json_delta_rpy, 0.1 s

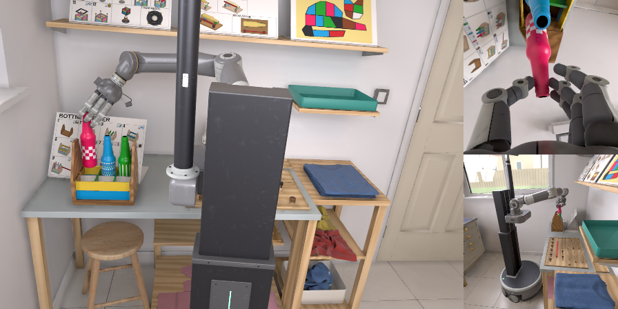R 455 602 337, -25 57 -78, -96 -25 13, 24, tips 0 -23 175, 30 32 178, 0 24 179, -30 32 178. Base. Camera -971 51 814, 92 -2 -38, 1 -100 9

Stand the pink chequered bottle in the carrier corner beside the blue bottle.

{"arm": {"position": {"x": 0.5, "y": -1.1, "z": -2.9}, "grip": 0.06}}
